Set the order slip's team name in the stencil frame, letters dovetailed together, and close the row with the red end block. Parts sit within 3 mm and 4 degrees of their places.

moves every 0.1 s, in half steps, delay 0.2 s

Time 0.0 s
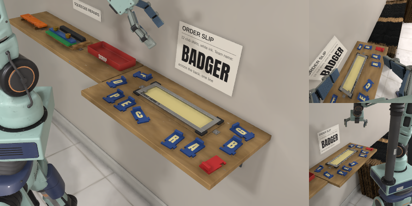C534 R509601491568573492482507402138e405523436

hold
R502500499
R511500491501504498500
R527502479504510495500
R546504466507514492500
R561504451510518488500
R572506436510524486500
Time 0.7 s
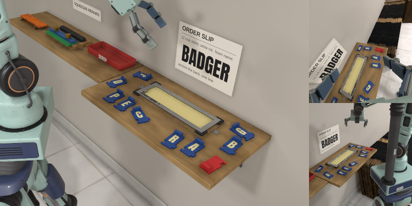C534 R512601489569572491479508403138e405523436

R579508419512528483500e527498514
R584512402512530481500e531498514
R582516387514530481500
R576522374516530482500
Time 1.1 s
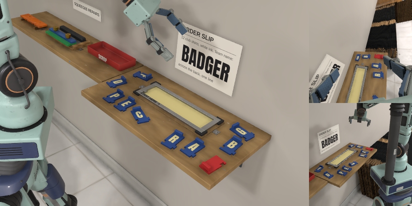C534 R527603476573566484464518409138e409523440

R566532365515530484500
R551540350517530486500
R532548345517530491500
R509558340518530495500
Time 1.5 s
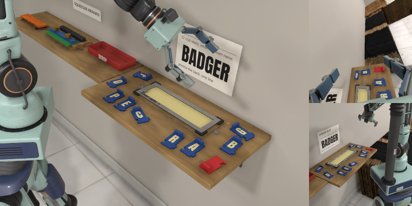C534 R544609445576558472446535424138e419523445

R486566339516528501500e545508516
R472572351513518512500e551510519
R474568392503496526500e554512523
R479558431493474536500
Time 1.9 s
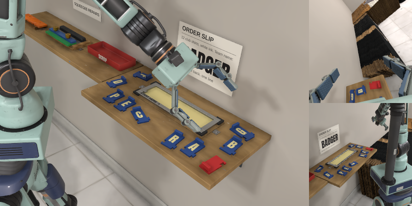C534 R546620415572560465434545440138e427524447

R479546460489464536500
R469538465489464536500
R461530463491468537500e543516523
R454524465493472536500e541516525
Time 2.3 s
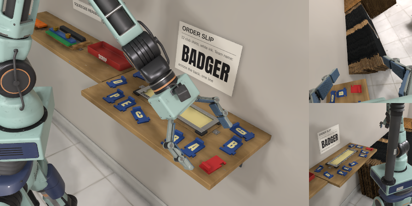C534 R541633398561575473435528429138e437527451

R452518471495476530500e533516521
R454510473496480526500e527514514
R459506477497484524500e524512511
R465504483498488520500e520510510
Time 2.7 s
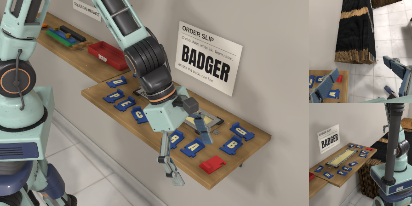C534 R531638390545587481448509415138e445530455

R474502488498492512500e514506508
R485500493500496506500e509504505
hold
R500500500499500502500
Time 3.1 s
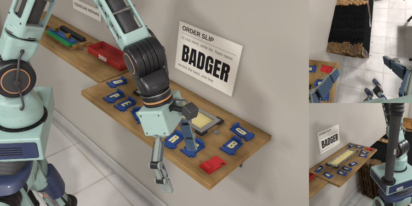C534 R523639387535592484456501410138e449532457

hold
hold
B500500503
B502499512
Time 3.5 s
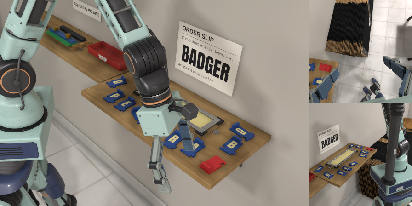C534 R523639386533593484457500410138e450532457

B504499525
B506498539
B508497551
B509497560
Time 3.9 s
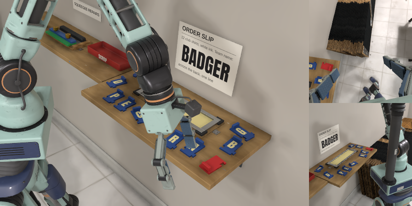C534 R525639390534593485460500408138e450532458

B510497567
R500500500 B511497572
B511496574
B511496575
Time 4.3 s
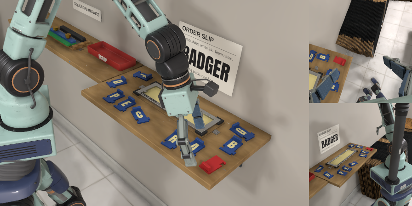C534 R537639412536593491477500403138e451532466

B511496572
B510497567
B509498559
B507498551
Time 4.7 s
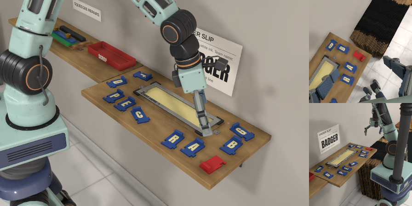C534 R545639441537593499499500400138e450532475

B506498539
B504498526
B502499512
hold
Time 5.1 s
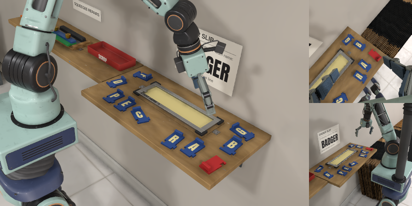C534 R547639463536593505514500401138e447532481

hold
R517512505500514500460 B500500500
R536528513500530500460
R552542522500546500460
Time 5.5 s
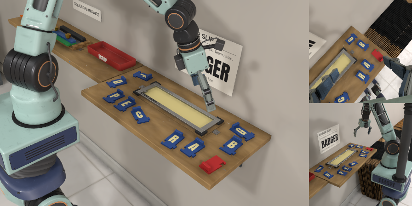C534 R547639466536593506517500401138e447532482

R562548523498556499460
R570554523499562498460
R574558524499564498460
R571562521501562498460
